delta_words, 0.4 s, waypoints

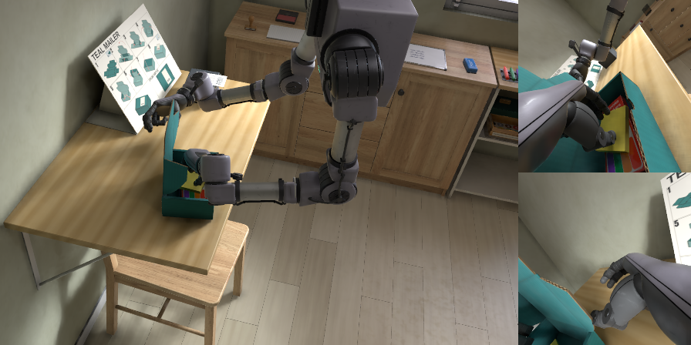R -201 1030 1356, 0 38 -92, -99 -14 -5, 52, tips 15 14 124, 23 80 125, 5 80 125, -11 40 66, -27 38 59. L -82 1085 1209, -28 94 19, 18 25 -95, 30, tips 15 -25 124, 23 -70 125, 5 -70 125, -11 -41 66, -27 -38 59. Base. Camera 2133, 6 66 75, 100 -10 0

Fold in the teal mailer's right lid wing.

R right 25 down 3 near 4 tipaway 0 open 1t500500501i500500500r500501500l500500499 L right 3 down 8 near 1 tipaway 0 open 16t503516502i500500500m500500499r500500499l500500500
